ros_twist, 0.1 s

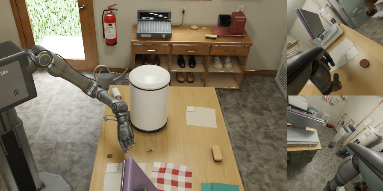R 689 -496 1487, 0 0 -100, 100 0 0, 114, tips 18 -13 147, 25 124 148, 5 125 149, -15 125 145, -33 123 122. L 590 428 961, 28 1 -96, -78 59 -22, 15, tips 20 -33 128, 20 -80 129, 7 -52 88, -12 -48 78, -26 -47 71. Camera 1510 -324 2253, -57 55 -60, 69 72 1

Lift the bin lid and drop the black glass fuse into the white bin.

right_twist: {linear: {x: 0.000, y: 0.000, z: 0.000}, angular: {x: 0.00, y: 0.00, z: 0.00}}
right_gripper: {position: 0.114}
right_thumb: {thumb_x: 0.000, thumb_y: 0.000, thumb_z: 0.000}
right_index: {index_x: 0.000, index_y: 0.000, index_z: 0.000}
right_middle: {middle_x: 0.000, middle_y: 0.000, middle_z: 0.000}
right_ring: {ring_x: 0.000, ring_y: 0.000, ring_z: 0.000}
right_little: {little_x: 0.000, little_y: 0.000, little_z: 0.000}
left_twist: {linear: {x: 0.058, y: 0.188, z: 0.026}, angular: {x: 0.29, y: 0.29, z: 0.55}}
left_gripper: {position: 0.016}
left_thumb: {thumb_x: 0.000, thumb_y: 0.000, thumb_z: 0.000}
left_index: {index_x: 0.000, index_y: 0.000, index_z: 0.000}
left_middle: {middle_x: 0.000, middle_y: 0.000, middle_z: 0.000}
left_ring: {ring_x: 0.000, ring_y: 0.000, ring_z: 0.000}
left_little: {little_x: 0.000, little_y: 0.000, little_z: 0.000}
